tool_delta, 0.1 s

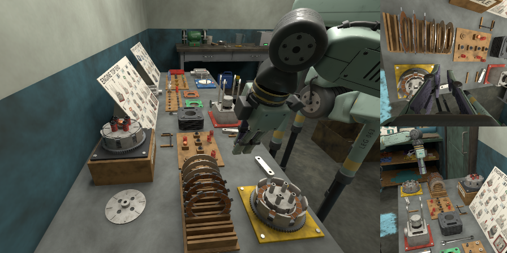R 126 258 355, -10 95 29, -16 -31 94, 15. Base. Camera 431, 0 51 86, 100 -1 0

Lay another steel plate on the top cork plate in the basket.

R534535507526496507500 B500500500
